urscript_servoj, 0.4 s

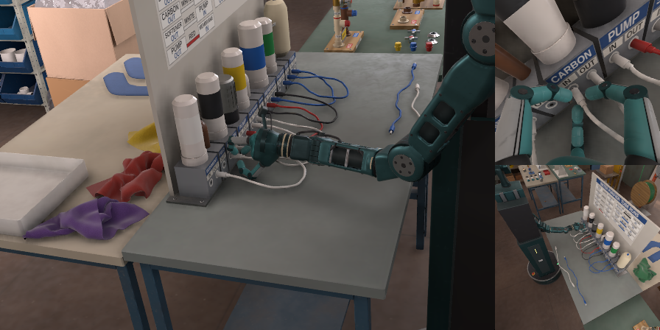R joints 113 22 63 -64 30 -145, -108 -619 42, -25 -86 -45, -41 51 -75, 24, tips 0 -18 135, 19 11 136, -19 11 137. Torso joints 662. Base. Camera 1211 -18 850, -79 -35 -50, -33 94 -12
servoj([1.9661, 0.3804, 1.0964, -1.1103, 0.5243, -2.5240])
rq_move(213)
set_thumb([0.000, -0.018, 0.135])
set_index([0.019, 0.011, 0.136])
set_middle([-0.019, 0.011, 0.137])
set_torso([0.662])
set_base([0.000, 0.000, 0.0000])

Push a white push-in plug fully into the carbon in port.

servoj([1.9776, 0.3572, 1.1200, -1.1073, 0.5471, -2.5231])
rq_move(214)
set_thumb([0.000, -0.020, 0.136])
set_index([0.018, 0.010, 0.136])
set_middle([-0.018, 0.010, 0.137])
set_base([0.000, 0.000, -0.0003])
